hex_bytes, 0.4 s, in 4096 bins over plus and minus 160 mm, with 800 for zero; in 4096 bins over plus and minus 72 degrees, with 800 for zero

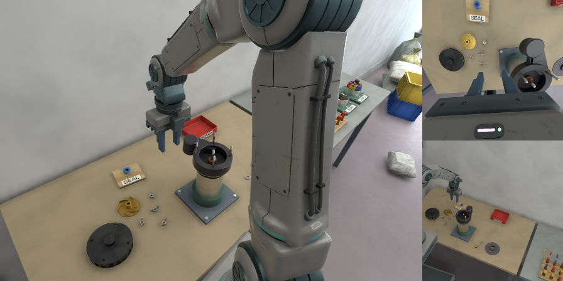R -72 473 523, -1 100 0, 72 0 69, 39. Base. Camera 1529, 7 65 76, 100 -10 0

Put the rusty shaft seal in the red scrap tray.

5BFC08782800800800A52800800800
